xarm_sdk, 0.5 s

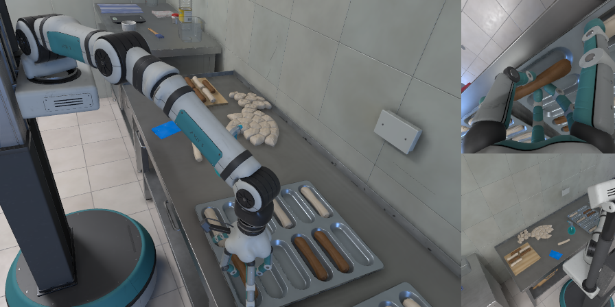R 392 -656 812, 1 -1 -100, 100 -4 1, 23, tips 0 -19 146, 101 -33 139, 11 16 146, -12 16 146, -103 -33 138. Base. Camera 124 -1034 1467, 38 72 -58, 91 -42 8
arm.set_servo_cartesian([392.1, -656.0, 812.2, 179.6, 0.4, 87.8])
arm.set_gripper_position(124)
arm.move_thumb(0.0, -19.4, 146.4)
arm.move_index(100.5, -32.6, 139.2)
arm.move_middle(10.9, 16.1, 146.0)
arm.move_ring(-11.6, 16.1, 146.3)
arm.move_little(-102.8, -33.5, 137.9)
base.move(0.0, 0.0, 0.0)

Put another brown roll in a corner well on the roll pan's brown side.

arm.set_servo_cartesian([392.3, -654.6, 786.0, 179.6, 0.3, 87.8])
arm.set_gripper_position(47)
arm.move_thumb(0.0, -16.2, 145.0)
arm.move_index(100.5, -32.5, 139.3)
arm.move_middle(10.3, 14.1, 144.7)
arm.move_ring(-10.6, 13.9, 145.4)
arm.move_little(-105.4, -34.6, 135.3)
